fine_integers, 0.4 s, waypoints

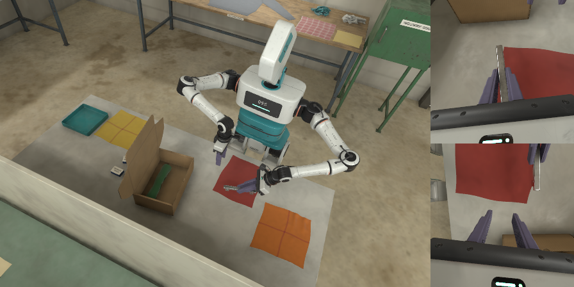R 432 -69 158, 0 0 -100, 100 7 0, 48. L 489 85 78, 26 -65 -71, -93 -37 0, 18. Base. Camera 1275 281 1327, -59 -28 -75, -49 87 7
43225,-6937,15771,21439,22952,-78,4816,48896,8469,7759,21251,-14403,8777,1773,0,0,0

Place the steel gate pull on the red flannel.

43207,-6940,15776,21433,22948,-77,4816,43036,6156,6202,19002,-16445,7910,0,-1,1,-1
